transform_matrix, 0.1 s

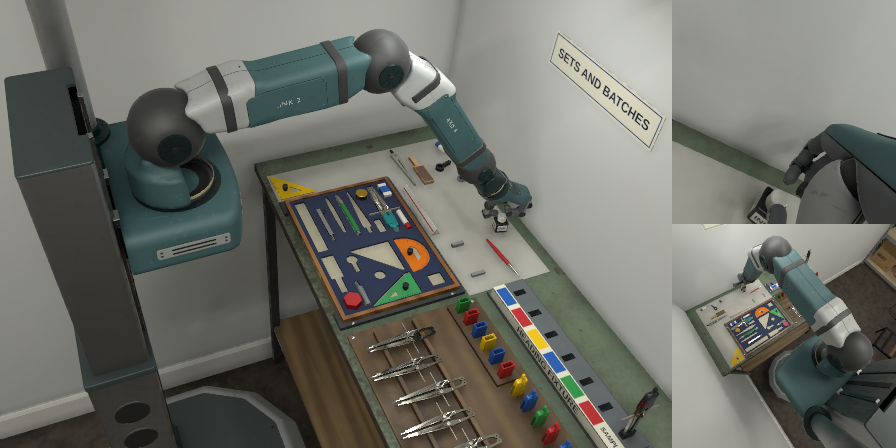R 752 23 861, 4 17 -98, 97 -23 0, 14, tips 17 26 106, 17 67 108, 6 43 74. Base. Camera -33 -840 1893, 29 66 -70, 93 -38 3
matrix: 0.228 0.973 0.043 0.752 0.957 -0.232 0.173 0.023 0.178 0.002 -0.984 0.861; gripper: 0.014; thumb: 0.017 0.026 0.106; index: 0.017 0.067 0.108; middle: 0.006 0.043 0.074
base: 0.000 0.000 0.000

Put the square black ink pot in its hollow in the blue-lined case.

matrix: 0.225 0.973 0.042 0.752 0.958 -0.229 0.171 0.023 0.176 0.001 -0.984 0.852; index: 0.017 0.067 0.107
base: 0.000 0.000 -0.001
